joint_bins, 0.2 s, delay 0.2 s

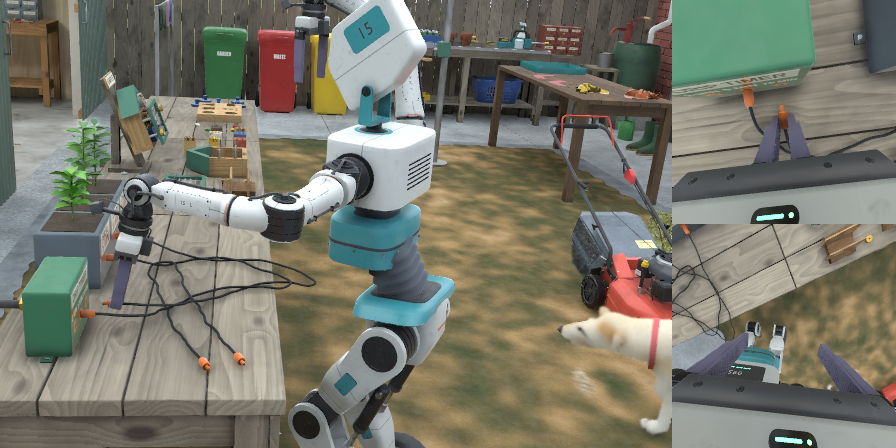R joints 169 12 -136 64 -18 115 -145, 342 -148 470, 0 0 -100, 0 -100 0, 128. L joints 99 97 -94 86 84 -83 21, 366 661 55, 18 12 -98, 53 -85 0, 14. Torso joints 301. Base. Camera -698 1882 775, 39 -86 -31, -90 -43 6

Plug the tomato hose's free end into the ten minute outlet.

128 128 128 128 128 128 128 255 126 117 128 114 129 129 125 1 128 128 128 128
